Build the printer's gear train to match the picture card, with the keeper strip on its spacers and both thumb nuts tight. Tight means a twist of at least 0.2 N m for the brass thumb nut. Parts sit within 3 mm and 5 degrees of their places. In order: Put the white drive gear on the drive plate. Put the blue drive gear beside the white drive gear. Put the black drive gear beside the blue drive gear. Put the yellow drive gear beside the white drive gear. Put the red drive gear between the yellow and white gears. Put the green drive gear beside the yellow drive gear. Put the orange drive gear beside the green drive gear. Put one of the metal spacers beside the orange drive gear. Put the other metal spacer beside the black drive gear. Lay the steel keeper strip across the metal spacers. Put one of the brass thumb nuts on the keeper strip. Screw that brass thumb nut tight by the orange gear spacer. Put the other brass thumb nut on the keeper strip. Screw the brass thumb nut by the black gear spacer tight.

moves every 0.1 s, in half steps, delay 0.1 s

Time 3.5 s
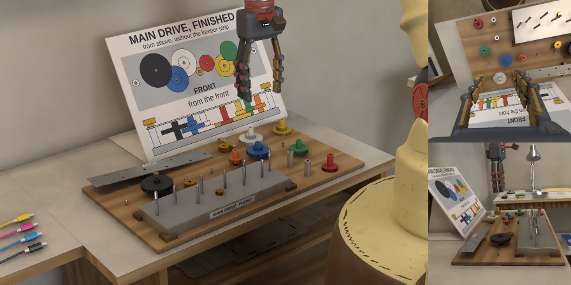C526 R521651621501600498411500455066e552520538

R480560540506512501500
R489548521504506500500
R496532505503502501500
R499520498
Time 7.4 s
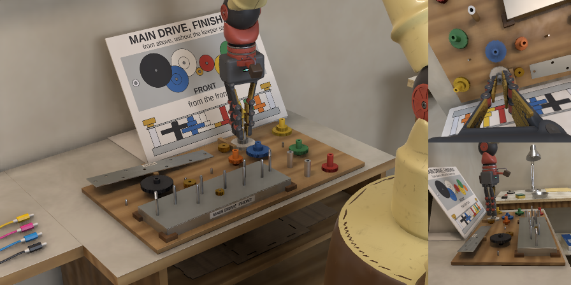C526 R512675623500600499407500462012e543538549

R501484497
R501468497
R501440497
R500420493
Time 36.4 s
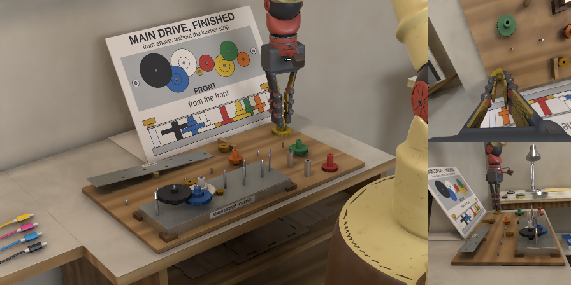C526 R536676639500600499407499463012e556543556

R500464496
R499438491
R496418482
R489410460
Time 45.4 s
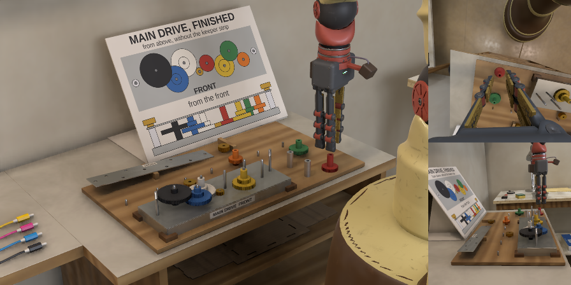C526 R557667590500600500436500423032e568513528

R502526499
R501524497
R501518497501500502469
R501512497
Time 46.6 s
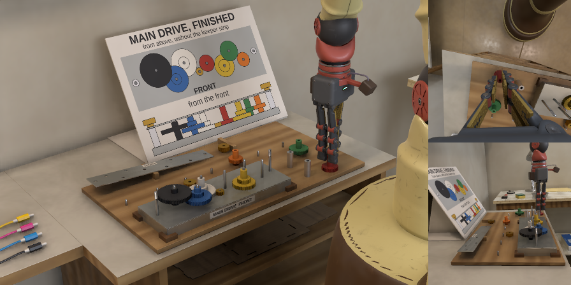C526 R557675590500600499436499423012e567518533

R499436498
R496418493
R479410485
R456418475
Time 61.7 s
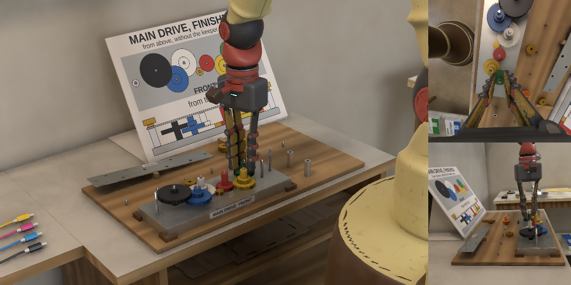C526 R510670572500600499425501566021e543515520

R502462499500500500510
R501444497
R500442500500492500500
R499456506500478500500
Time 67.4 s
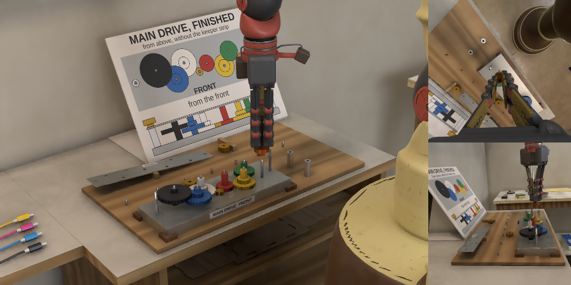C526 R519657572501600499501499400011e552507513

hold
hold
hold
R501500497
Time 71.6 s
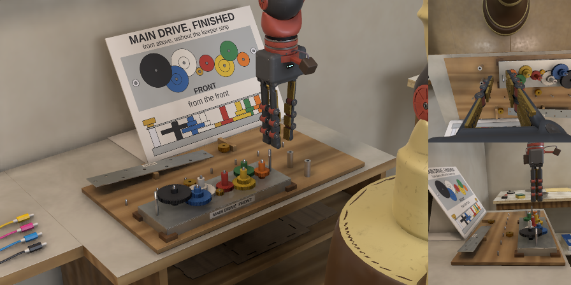C526 R530657577500600499415499448031e557507515

R536498513499604498500
R536498513502602499500
R536496513502598499500
R534496509500592500500
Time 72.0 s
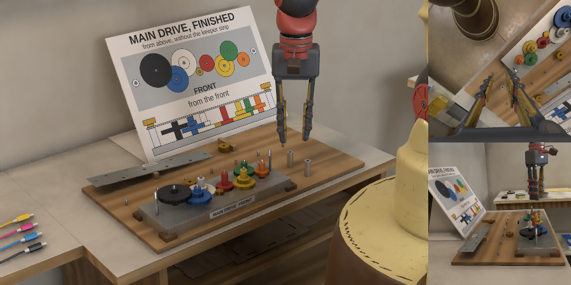C526 R537658580500600499402500520031e560507517

R527502509500578500500
R520514506500560500500
R514524503502538499500
R507532500502520499500
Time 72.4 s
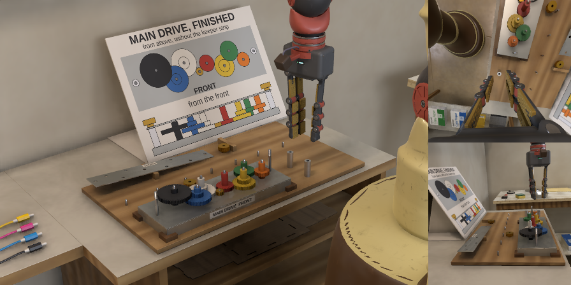C526 R543659582499600499428500570032e563508519

R503530498500508500500
R502522496
R502510499
R499500498502500499500
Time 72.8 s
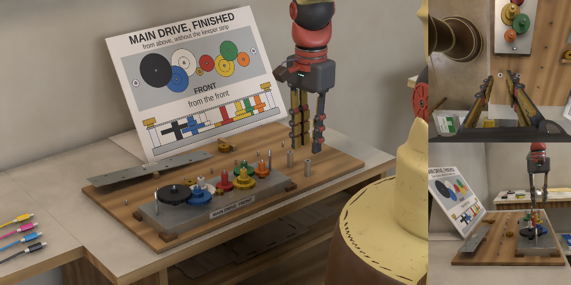C526 R544665582500600499435501576031e562511523

hold
hold
hold
R502506499
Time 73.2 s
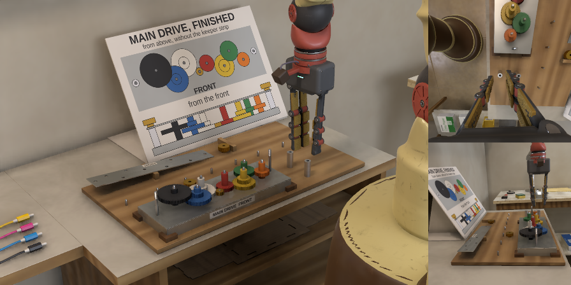C526 R544666583500600499435501576032e562512523

R502514499
R502524496
R501526497
R501524497
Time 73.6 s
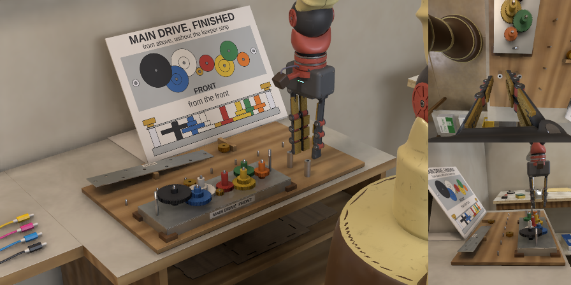C526 R544669583500600499435501576032e561513525

R501518497501500502469
R501514497
R501506497
R501500497
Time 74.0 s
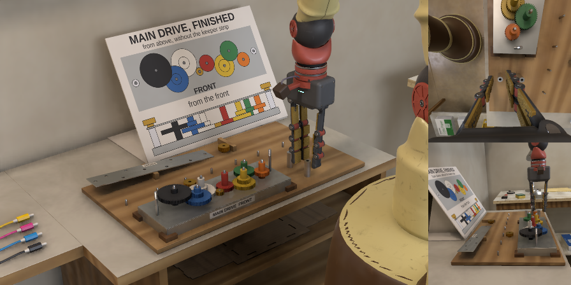C526 R544674583500600499435500576031e561516528

hold
hold
hold
hold
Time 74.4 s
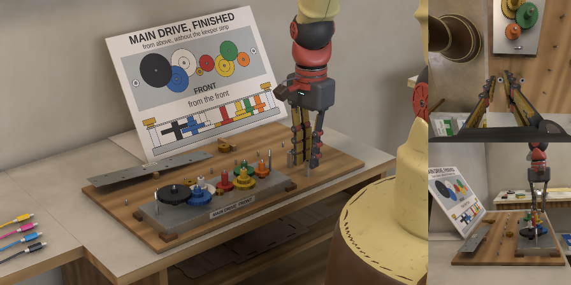C526 R544675583500600499435500576016e561517528

hold
hold
hold
R501482497
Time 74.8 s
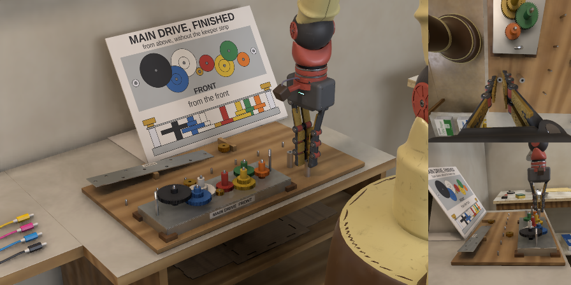C526 R544675583500600499435500576011e561517528

R501464497
R499438498
R495418496
R476406491500498500500
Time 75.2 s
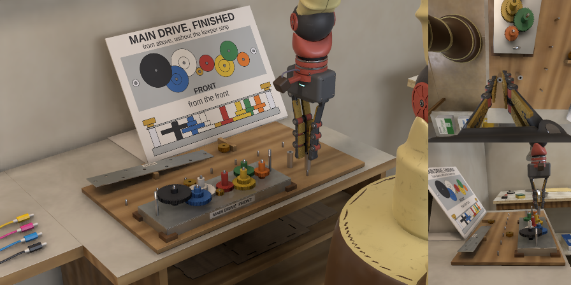C526 R544668583499600500435500576011e562513524

R454410486499496498500
R430428482499496498500
R418448483500494500500
R428474483498494501500
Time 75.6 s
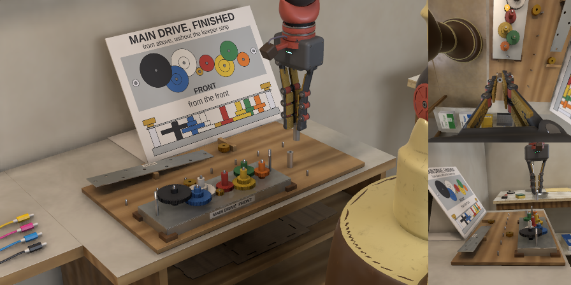C526 R536651581500600500434500575011e561504513

R449496487
R473518491
R490530495
R499526498
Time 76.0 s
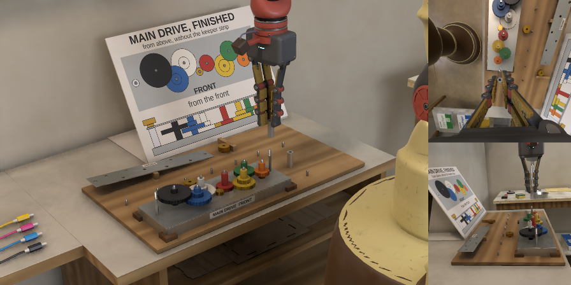C526 R524650578501600499432501573011e556504512

R502516499
hold
hold
hold
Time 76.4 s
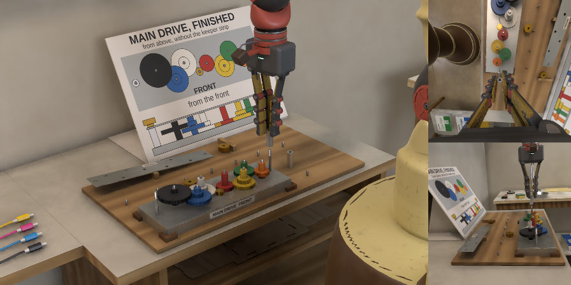C526 R524654578500600499432500573011e555507515

R501500497
R501504497
R500508496
R501508497
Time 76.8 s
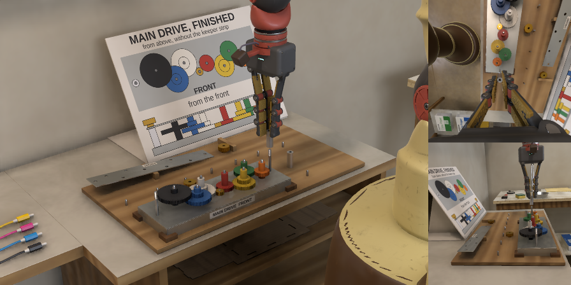C526 R524655578500600499432500573011e555507515

R501508497
R501506497
R501504497
hold
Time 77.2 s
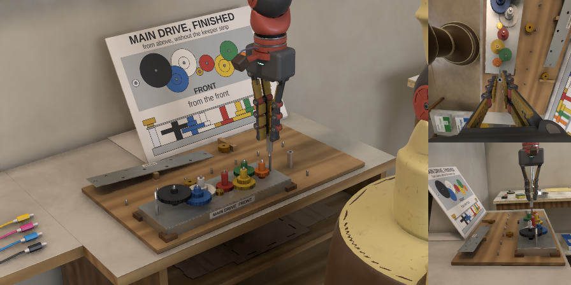C526 R524657578500600499432500573011e554508516

hold
hold
R501508497
R501522497
R499534498
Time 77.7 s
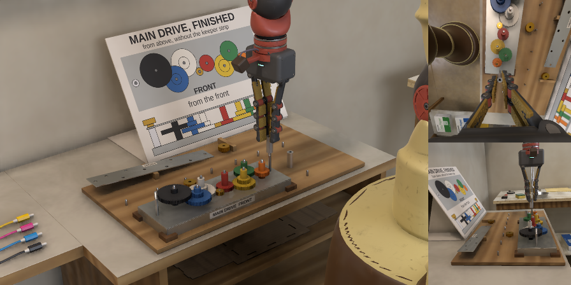C526 R524658578500600500432500573011e554508517

R499538498
R501534497
R501528497
R501516497
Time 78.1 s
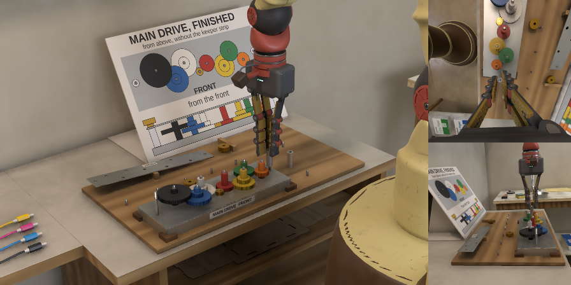C526 R524666578500600499432500573011e552513521

R501506497
R501500497
hold
hold
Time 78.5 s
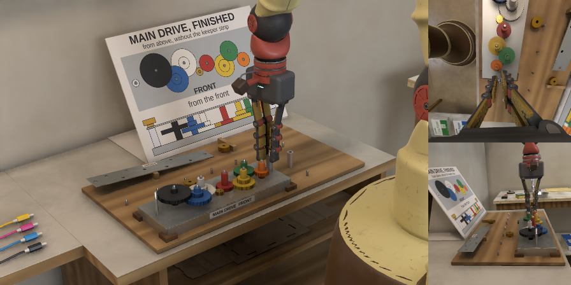C526 R524669578500600500432500573011e551514522

R501500497500498500510
hold
R501500497500500500500
hold
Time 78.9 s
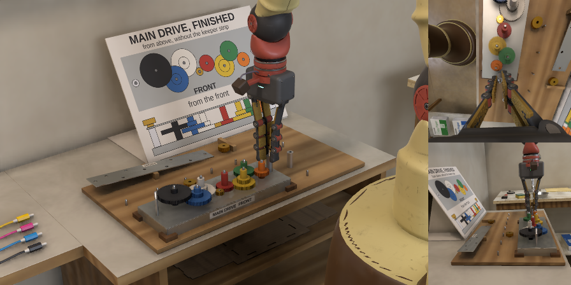C526 R524669578500600500431500572011e551514522

hold
R501496497
hold
hold
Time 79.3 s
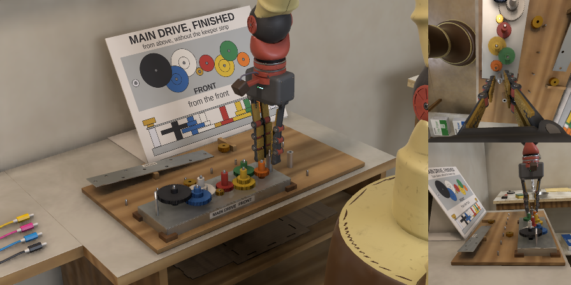C526 R524669578500600499431500573021e551514523

R501490497
R501478497
R501462497500500500510
R501448497
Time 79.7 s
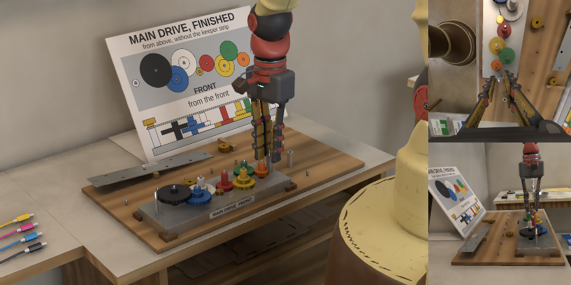C526 R524667578500600499431500573021e551513522

R503446501500490500500
R509460506500476500500
R514478515500456500500
R519490523500434500500
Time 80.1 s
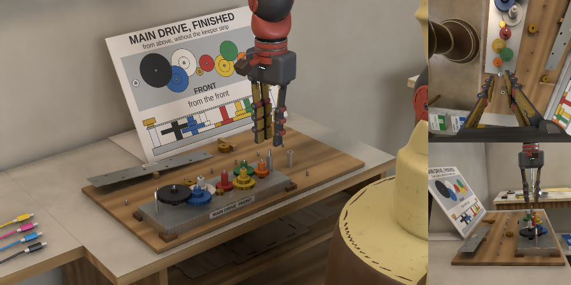C526 R525658579500600500426500567028e554509517

R525496529502416499500
R530496533502406499500
R530496533502404499500
R529496531499404498500
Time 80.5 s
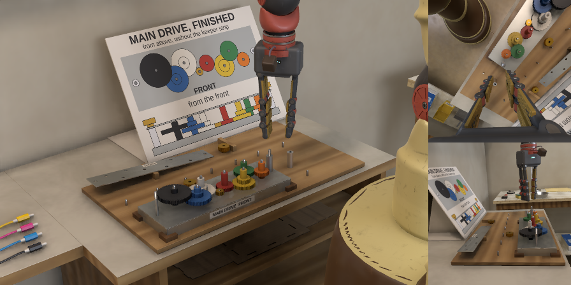C526 R529657585500600500402500518031e556509520

R527498528499412498500
R521496527502426499500
R516504518503444501500
R511514510502462499500
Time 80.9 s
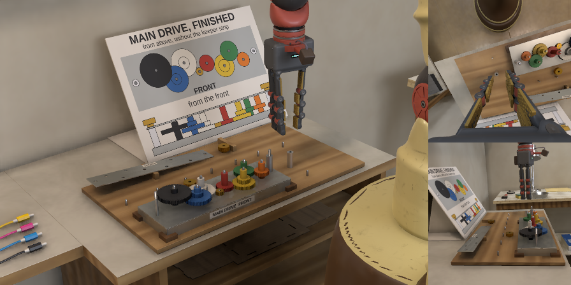C526 R535657592500600499410500457031e558511524

R507526503500480500500
R503532501500492500500
R502530499
R501518497
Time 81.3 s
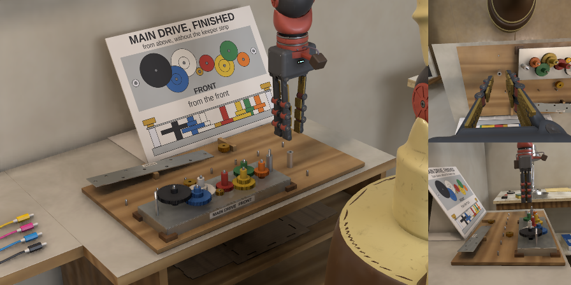C526 R536663594500600499419499441031e558514528

R501506497
hold
R501498497
hold
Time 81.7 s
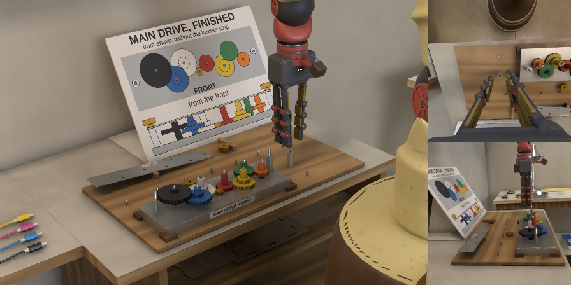C526 R536666594500600499419499441031e558516529

hold
R499506498
R499514498
R499524498
R500526500
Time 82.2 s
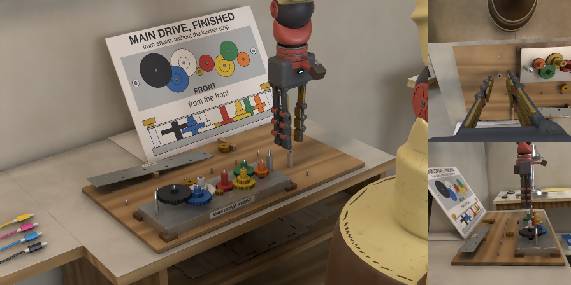C526 R536668594500600499419499441031e557517530

R501526497
R501520497502500499469
R501512497
R501504497
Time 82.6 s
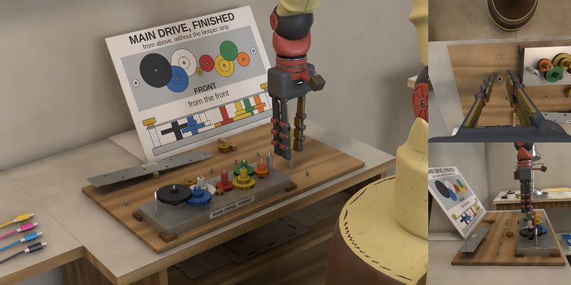C526 R536674594500600499419500441031e556521533

R501500497
Re495494515
hold
hold
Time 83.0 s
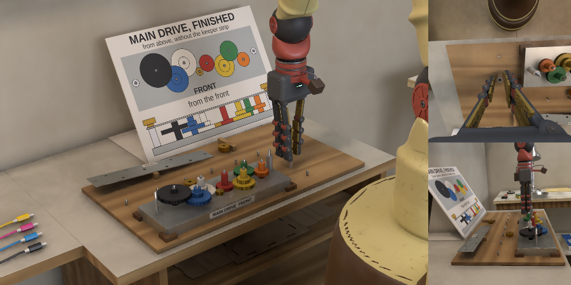C526 R536675594501600500419500441018e556521534

hold
hold
hold
R501484497
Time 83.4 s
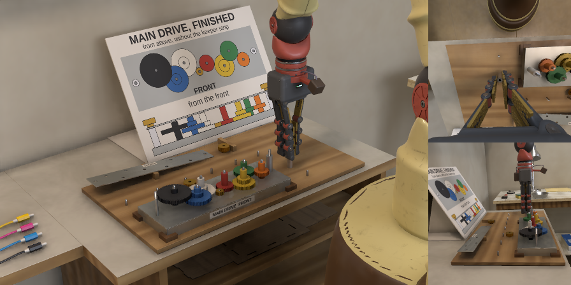C526 R536675594501600500419500441012e556521534

R501466497
R501440497
R500422496
R497410495
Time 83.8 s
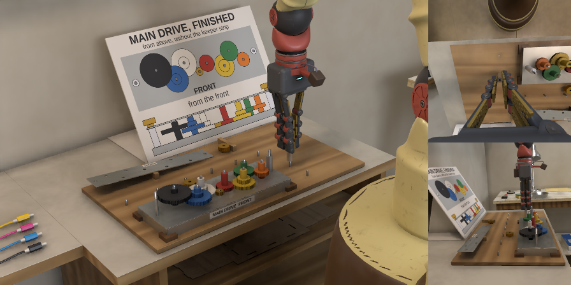C526 R536669594501600500419500441011e557517531

R491412489
R474426474
R455444458
R430466440
